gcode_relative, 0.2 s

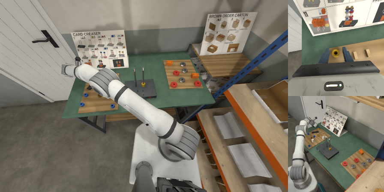R 534 665 57, 64 6 -77, 9 -100 1, 43. Base. Camera -8 156 646, 53 5 -85, 9 -100 0

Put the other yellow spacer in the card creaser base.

G91 G1 X-0.8 Y2.1 Z-8.5
